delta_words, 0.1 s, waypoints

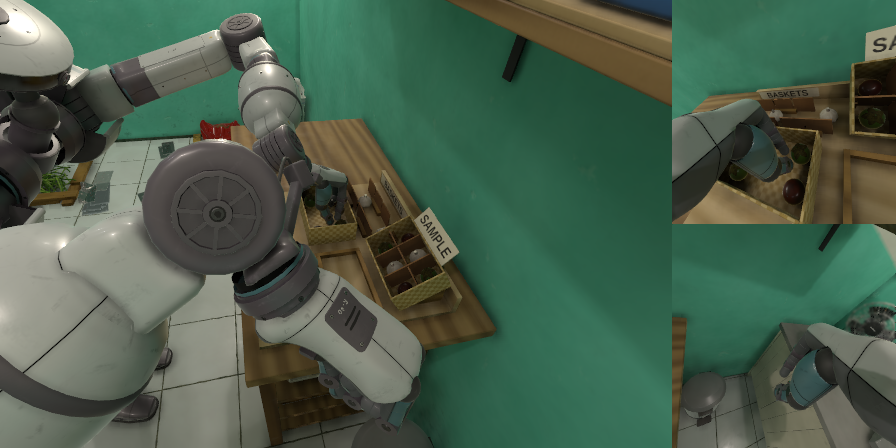R 42 375 155, 0 100 0, 89 0 -46, 4, tips 21 40 153, 24 76 154, 9 54 93. L 26 601 695, 14 98 -12, -65 0 -76, 0, tips 22 -44 153, 24 -72 155, 8 -54 93. Base. Camera 649, 4 67 74, 100 -6 0

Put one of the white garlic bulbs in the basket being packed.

R right 0t500500500i500500500m500500500 L right 2 up 37 near 3t500500500i500500501m500499500 B500500500
